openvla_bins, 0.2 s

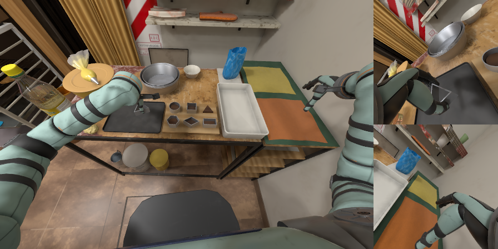R 421 -95 436, 5 42 91, 37 -85 37, 81, tips 13 -10 103, 18 89 104, 3 90 105. L -196 -76 539, -2 56 83, 38 77 -51, 40, tips 13 -13 104, 18 -65 105, 3 -66 105. Base. Camera 496, 2 -56 -83

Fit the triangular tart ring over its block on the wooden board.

128 128 128 128 128 128 255 128 128 128 128 128 128 128 128 128 165 123 131 129 134 139 79 128 128 128 128 128 128 128 128 128 128 128 128
